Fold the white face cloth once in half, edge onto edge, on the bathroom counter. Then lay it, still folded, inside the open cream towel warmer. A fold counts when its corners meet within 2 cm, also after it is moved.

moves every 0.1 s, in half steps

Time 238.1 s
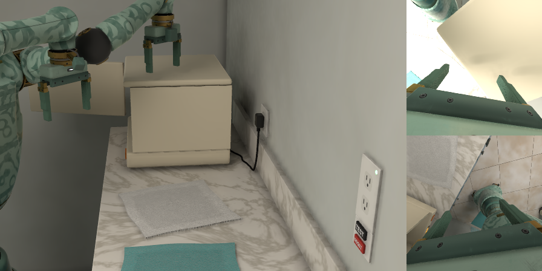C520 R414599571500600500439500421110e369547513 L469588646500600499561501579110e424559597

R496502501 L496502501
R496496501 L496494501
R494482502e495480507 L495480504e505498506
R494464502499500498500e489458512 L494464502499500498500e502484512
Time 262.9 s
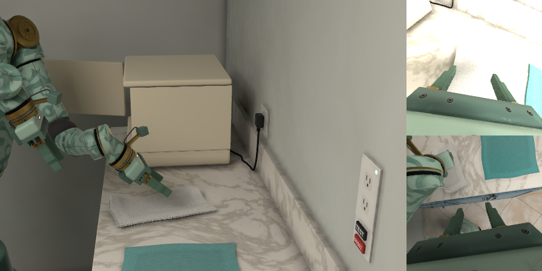C520 R417617534546588510521500402051e344540478 L474651573570568523532499405080e393629621

L503510503
L514528507501498502500
L520544509
L520548509
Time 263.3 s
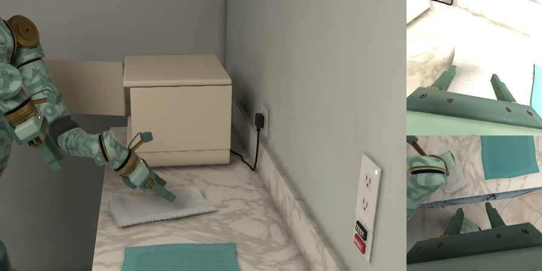C520 R417617534546588510521500402051e344540478 L477657574569568525534500406080e395629621

L516552507
L509554505
L504544505
L498530504
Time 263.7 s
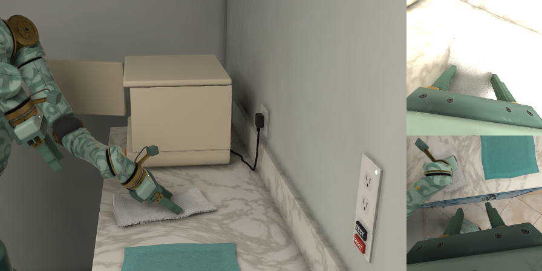C520 R417617534546588510521500402051e344540478 L480665575570567525534500406080e397627622

L497524505
L497520505
L497518505
L495516504499500506500
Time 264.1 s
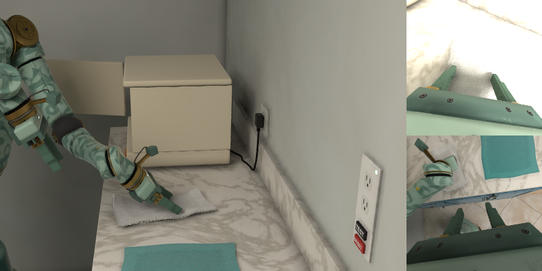C520 R417617534546588510521500402051e344540478 L480665575570567525534499406080e397628622

hold
hold
L497514505501500504490
L497514505501500504490
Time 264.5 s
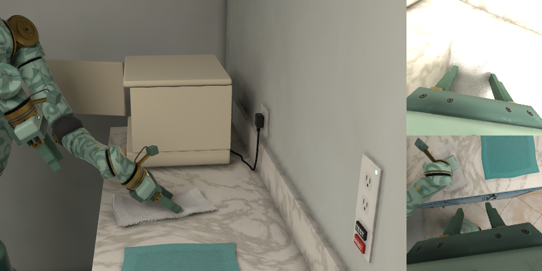C520 R417617534546588510521500402051e344540478 L480665575570567525534500406071e397628622

L497514503498500504493
L497512503
hold
hold
L495512504501500504490
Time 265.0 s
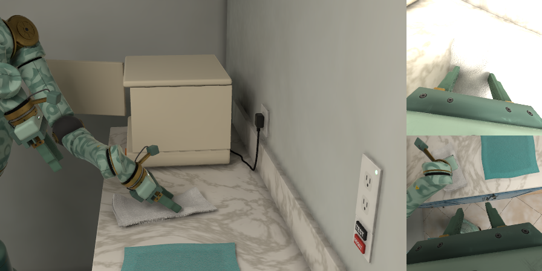C520 R417617534546588510521500402051e344540478 L480665575570568525534499406065e397628622

L497512503500502503490
L497512503500502503496
hold
hold
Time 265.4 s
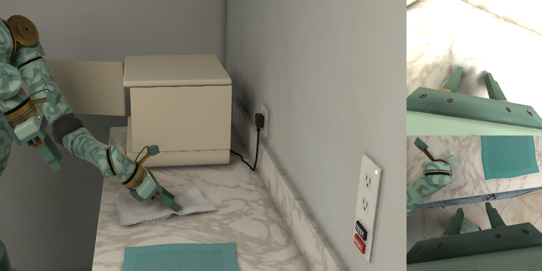C520 R417617534546588510521500402051e344540478 L480665575569568525534500406053e397628622

hold
L497514503500500503490
L497512503500500503490
L497512503500500503495
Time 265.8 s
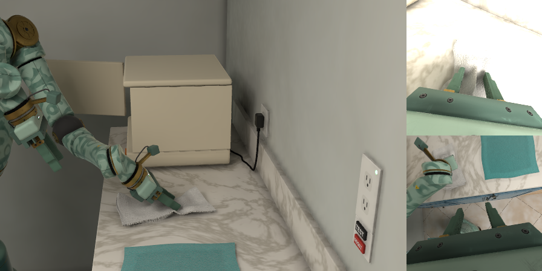C520 R417617534546588510521500402051e344540478 L480665575569568525534500406043e398627622

hold
hold
hold
L495512504500500503490
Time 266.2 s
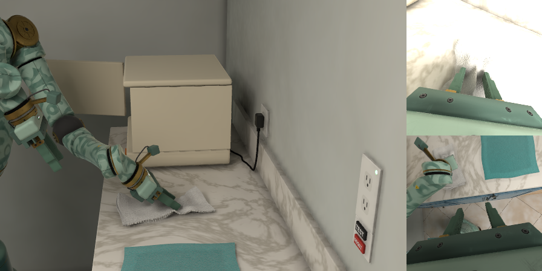C520 R417617534546588510521500402051e344540478 L481665575569567525534500406032e398627622

L495512504500500503490
L497514503500500503493
hold
L494512502500502503490
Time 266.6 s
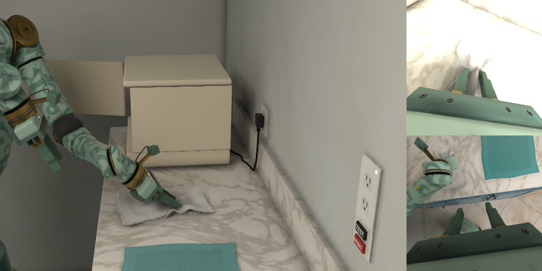C520 R417617534546588510521500402051e344540478 L481665575570567525534499406021e398627622

L496512501500502503490
L496514501500500503490
L494512502500500503490
hold
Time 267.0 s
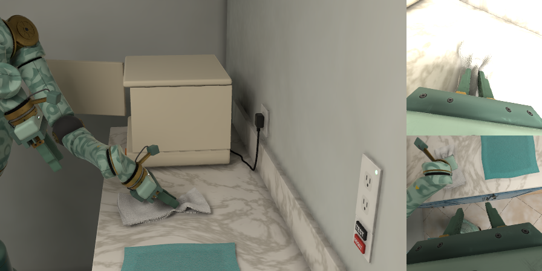C520 R417617534546588510521500402051e344540478 L481665576570567525534499406017e398628622

hold
L496514501501500504491
hold
L494512499498502504493
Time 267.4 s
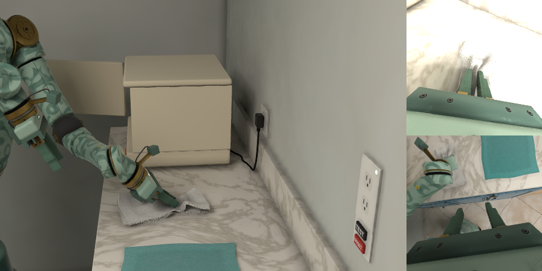C520 R417617534546588510521500402051e344540478 L480665576569567525534500406011e398627622

L494512499498502504493
L494512499500500503495
L494512499500500503495
L494512499500502503495
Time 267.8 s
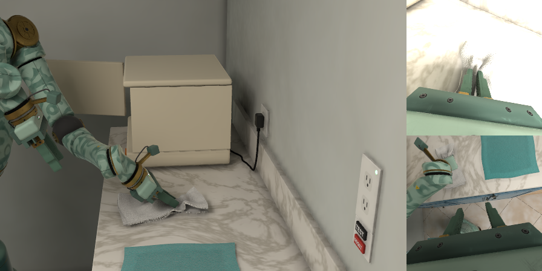C520 R417617534546588510521500402051e344540478 L480665576570567525534500406011e397627622

hold
hold
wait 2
L496480501500514500500
L496460498500530500500
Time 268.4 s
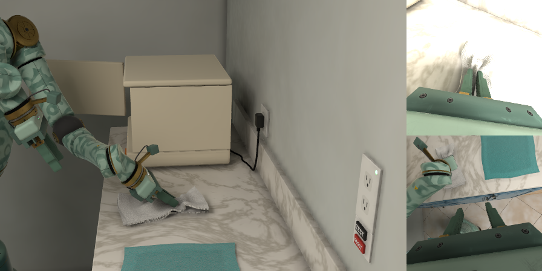C520 R417617534546588510521500402051e344540478 L480663575571567522530500405009e397628624

L496460498500536497495
L496470498501538494500
L497478500501538494500
L497484500500536497500
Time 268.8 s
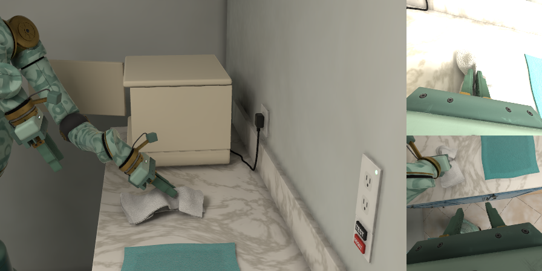C520 R417617534546588510521500402051e344540478 L480656575576565502503500400008e399630637

L496492501499524498500
L496498501
hold
hold
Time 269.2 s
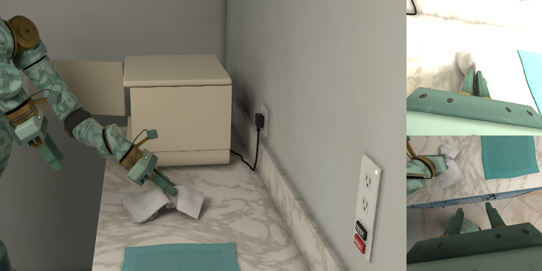C520 R417617534546588510521500402051e344540478 L480655575577564494493499400008e400629642

hold
hold
R494494502e508504504 L497494503e516482484
R494482502e505494503 L498480501e516468484
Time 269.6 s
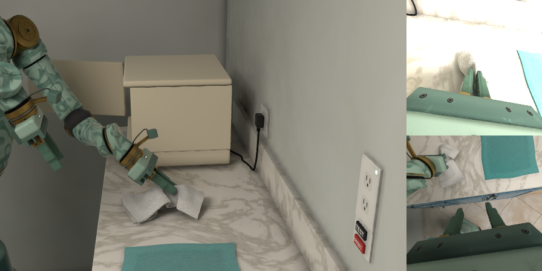C520 R417616534546588510521500402051e344540479 L480654575577564494493499400008e401628642

R494468502e504480505 L497464500e514452486
R495456504e502472506 L496454501e514444486
R497448503e501466507 L494446502e514442486
R497454503e502468506 L496452501e514444486
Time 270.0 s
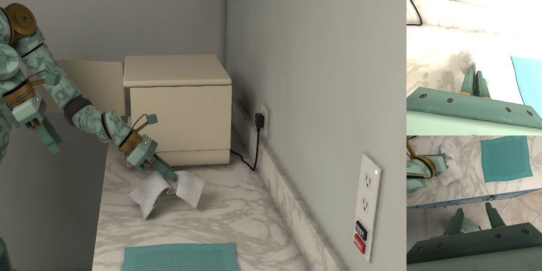C520 R417605534546588510521500402051e342531479 L480643575577564494493499400008e401619643

R496462501e505474506 L496460501e513446484
R496464501e505476506 L497462503e513446484
R496462501e505474506 L497462503e513446484
R495464504e508476506 L496462501e513446484
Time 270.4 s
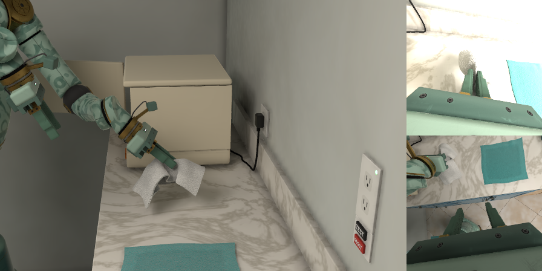C520 R417597534546588510521500402051e341523480 L480634575577564494493499400008e401610643

R495462504e508474506 L496460501e513444484
R497462503e508472506 L496460501e513444484
R497462503e507474505 L496462501e514444483
R494464502e507476505 L496462501e513444481
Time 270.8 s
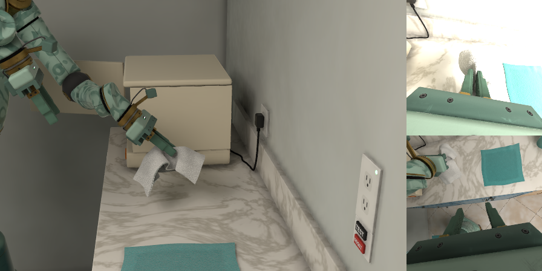C520 R417589534546588510521500402051e341514481 L480627575577564494493499400008e401600643

R496470501e509478505 L497468503e512444483
R497482503e512488505 L497480503e512452483
R497494503e511504504 Le514472483
L496500501
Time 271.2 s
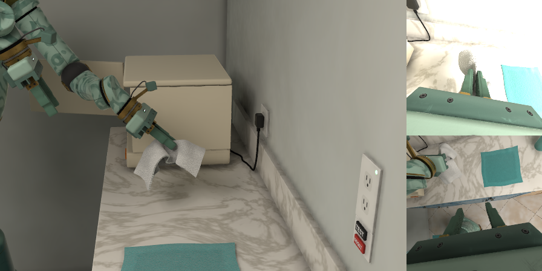C520 R417585534546588510521500402051e341509481 L480622575577564494493499400008e401592643

hold
hold
hold
hold
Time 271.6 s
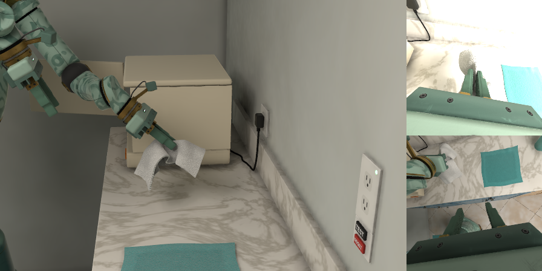C520 R417584534546588510521500402051e341509481 L480622575577564494493499400008e401593643

hold
hold
hold
hold
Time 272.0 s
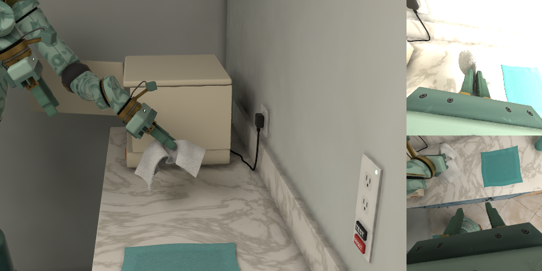C520 R418584534546588510521500402051e340509481 L480622575577564494493499400008e401593643

hold
hold
hold
hold
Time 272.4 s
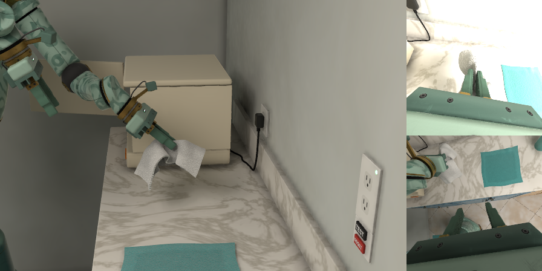C520 R418584534546588510521500402051e340509481 L480622575577564494493499400008e401593643

hold
hold
hold
hold
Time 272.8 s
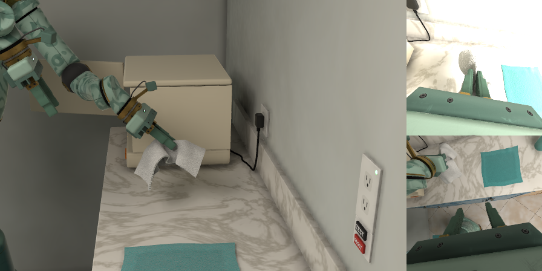C520 R418584534546588510521500402051e340509481 L480622575577564494493499400008e401593643

hold
hold
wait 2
L459502523500512497500
L422506547502522493500
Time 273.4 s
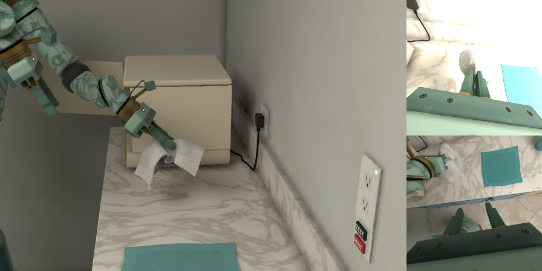C520 R418585533546588510521500402051e340509481 L478622576577563492490499400008e400594647

L407508556500524490500
L407508556498524491500
L408510555498524491500
L408512555500526490500
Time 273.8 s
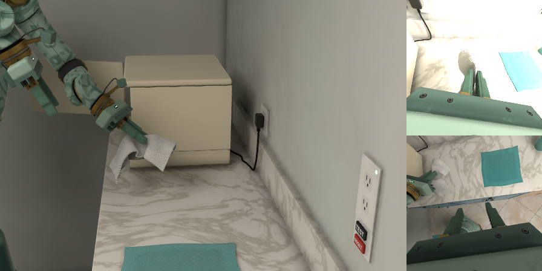C520 R417584534546588510521500402051e340509481 L461623587578559480475499403008e391594671

L408514558498524488500
L408514561495524488500
L410514561495524488500
L410516561495524488500
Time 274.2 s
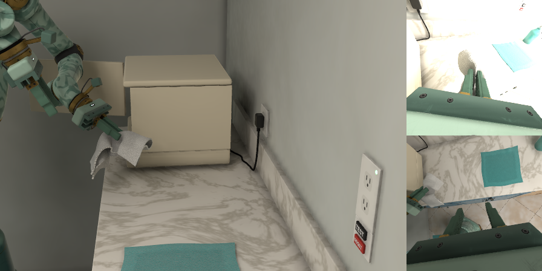C520 R417584534546588510521500402051e340509481 L440625600578551463457500410008e383585693

L413518561494522487500
L416518562491520486500
L417518566491520486500
L420520569490518485500
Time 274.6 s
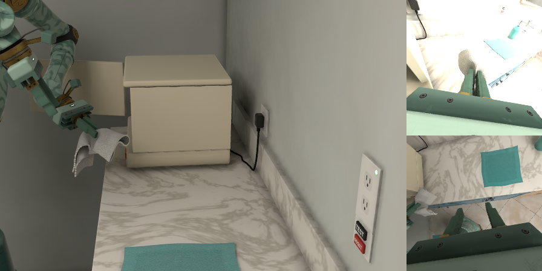C520 R417584534546588510521500402051e340509481 L422629614575541449444500417008e376572708

L424520571489512483500
L427518575488508482500
L435516582488502482500
L442514587486496480500
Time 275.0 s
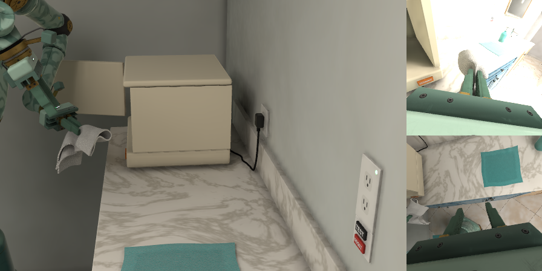C520 R418584534546588510521500402051e340509481 L408632628576529442439500421008e370565714

L455510587484486477500
L468506586484476477500
L484500581488470479500
L499494571492466484500
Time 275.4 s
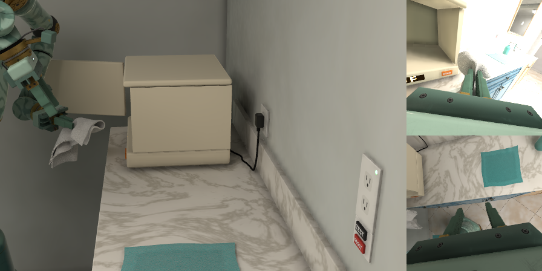C520 R417584534546588510521500402051e340509481 L399633646585511449448500414008e358567714

L510490559494462487500e468518490
L518486550495460488500e475518489
L527482542498460491500
L536482538498460494500
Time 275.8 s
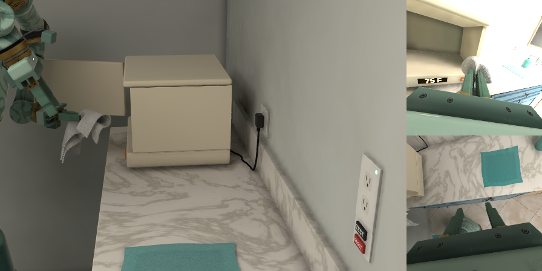C520 R418584534546588510521500402051e341509481 L403630659597501475475500403008e350569713

L549482535499460496500
L566484533499462496500
L584490529499472496500
L596498525500480497500
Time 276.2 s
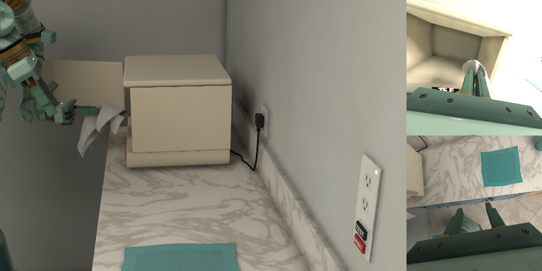C520 R417584534546588510521500402051e341509481 L414626665600498499499500400008e349572712

L601504518
L601508512500500500500
L594510508500506500500
L592510507500506500500
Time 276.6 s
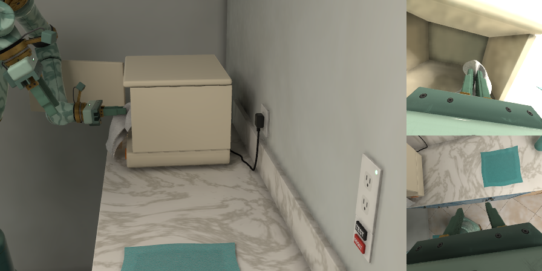C520 R418584534546588510521500402051e341509481 L439627668600496502502500400008e360574710

L586510507500506503500
L583512506501506504500
L579514507501506504500
L580514509499504506500e561512473
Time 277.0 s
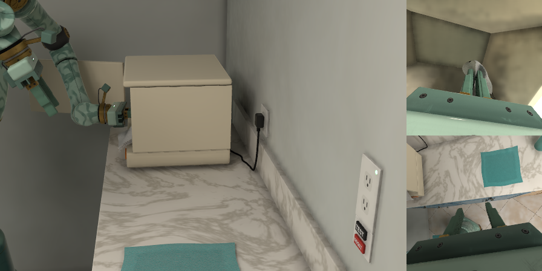C520 R418584534546588510521500402051e341509481 L456630669600498498498500400008e370575708

L579516510499500508500e560512472
L577518512502500512500
L571526511501500520500
L564532512500498528500
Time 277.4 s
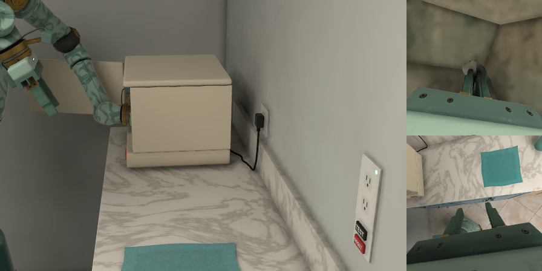C520 R418584534546588510521500402051e341509481 L475634671600507497497500400008e380575704

L546534511501496533500
L529534513501492536500
L514532514499488537500
L507532515499486537500
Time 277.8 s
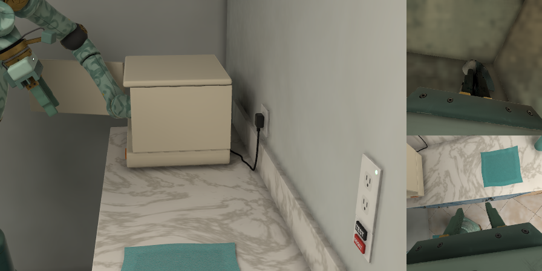C520 R418584534546588510521500402051e341509481 L483640673596528501501500400008e386572703

L503532516500486534500
L500530516498486533500
L496518511499490521500
hold
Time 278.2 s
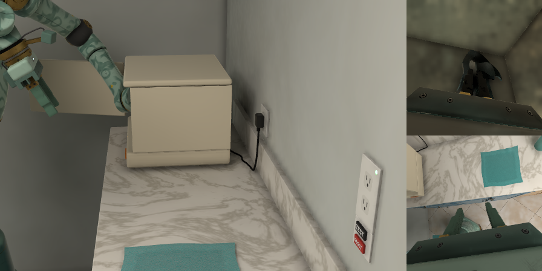C520 R418584534546588510521500402051e340509481 L485646676585551509510500401008e391569703

hold
hold
L495504504
hold
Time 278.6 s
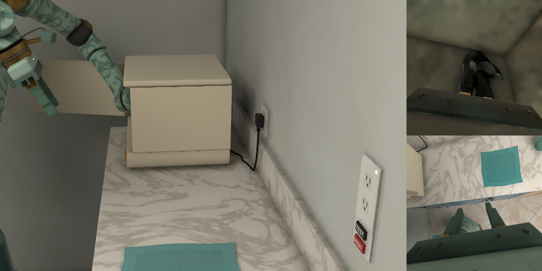C520 R417584534546588510521500402051e340509481 L485647676585551509511500401008e391569703

L493494504495498491500
L490484500489498480500
L488480502485498476500
L488478502482498476500
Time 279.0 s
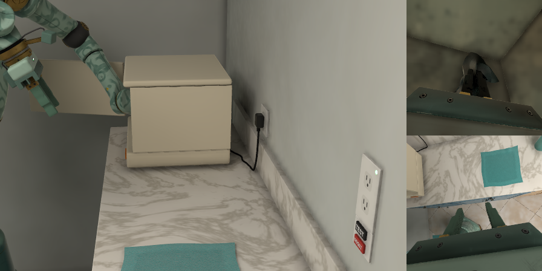C520 R418584534546588510521500402051e341509481 L484643675591541507511491401008e387571704

L488478502480496475500
L490478500478496477500
L490478500477496478500
L488478502475494479500
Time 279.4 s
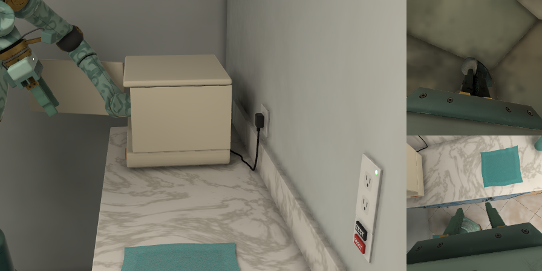C520 R418584534546588510521500402051e340509481 L482639675596528504511475404008e382574704

L490476500475494479500
L490476500472494479500
L490478500471492480500
L490480500472492482500
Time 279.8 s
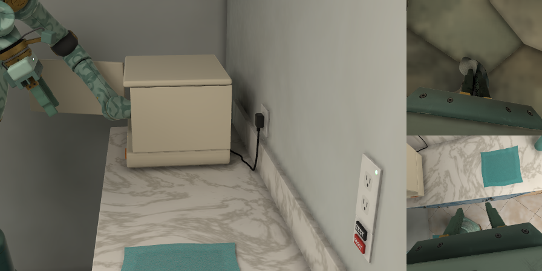C520 R418584534546588510521500402051e340509481 L481634675599513506511452413008e378578703

L492486499480494485500
hold
hold
hold
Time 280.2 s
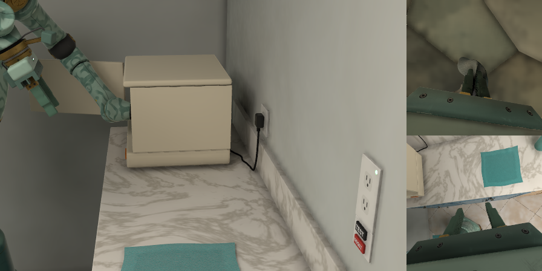C520 R418584534546588510521500402051e340509481 L481632675599509507511447416008e376580702

hold
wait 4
L498504501496508508500
L501510502493514516500
L500514503492514522500
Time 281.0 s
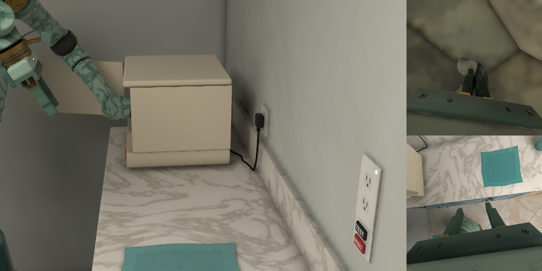C520 R417584534546588510521500402051e340509481 L481633674599515501509446417008e377577704

L500516503492514522500
L500514503494514521500
L501514504494514521500
L501514504491516520500
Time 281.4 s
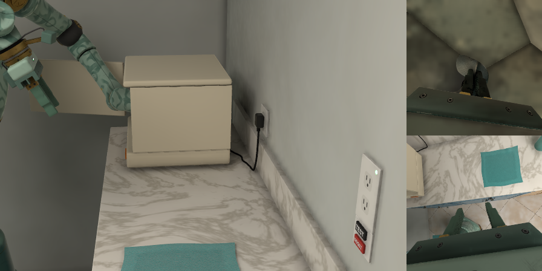C520 R418584534546588510521500402051e340509481 L482636674595530490509443418008e382569708

L499512506492514519500
L497508505495508512500
L495502504498502504500
hold
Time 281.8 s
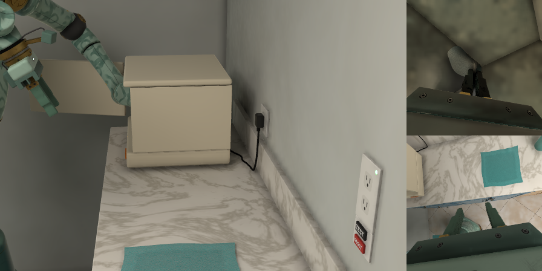C520 R418584534546588510521500402051e340509481 L483638675591538483509441420008e384565709

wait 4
L495500507
hold
hold
hold
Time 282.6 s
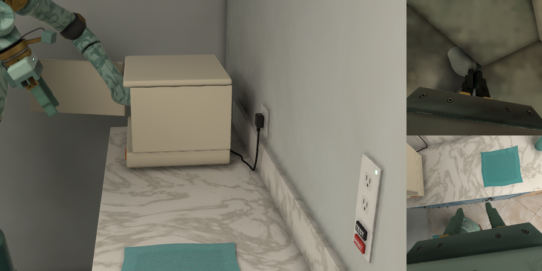C520 R418584534546588510521500402051e340509481 L483638675591538483509441420008e384565709

L495506504514500501500
L497512505529498504500
L498512507534496506500
L498512510534496506500
